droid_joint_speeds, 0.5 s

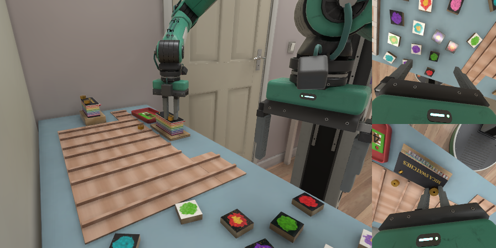R joints -6 61 -34 113 44 -70 11, 343 -392 74, 0 0 -100, -47 88 0, 23. L joints 38 23 -66 97 44 -94 62, 496 66 138, 0 0 -100, 0 -100 0, 110. Torso joints 871. Base. Camera 816 143 304, -67 -66 -34, -70 71 0

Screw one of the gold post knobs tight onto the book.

[-0.30, -0.36, 0.55, 0.00, -0.16, -0.28, 1.85, 0.82, 0.00, 0.00, 0.00, 0.00, 0.00, 0.00, 0.00, 0.00, -0.002, 0.000, 0.000, 0.000]
